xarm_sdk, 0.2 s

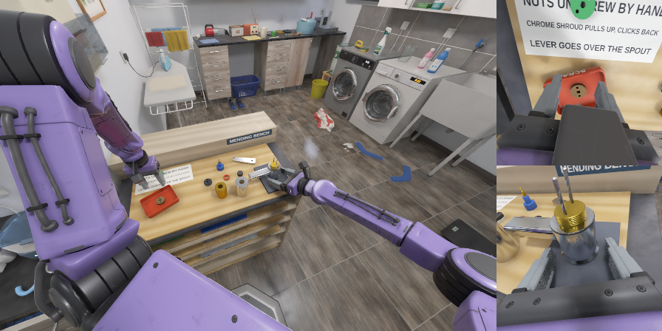R 580 116 41, 33 86 -39, 93 -35 0, 78. L 301 535 79, 0 0 -100, 64 -77 0, 54. Base. Head 26 48. Camera 115 33 611, 60 29 -74, 44 -90 0
right.set_servo_cartesian([580.1, 116.2, 41.2, 179.9, -67.0, 69.3])
right.set_gripper_position(705)
left.set_servo_cartesian([300.9, 535.1, 79.4, 179.9, 0.0, 39.7])
left.set_gripper_position(491)
base.move(0.0, 0.0, 0.0)
head.move(25.9, 48.0)

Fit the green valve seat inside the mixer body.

right.set_servo_cartesian([581.0, 116.3, 24.4, 179.7, -64.9, 69.7])
left.set_servo_cartesian([348.4, 584.9, 76.5, 180.4, 0.1, 43.9])
base.move(0.2, 0.0, 0.0)
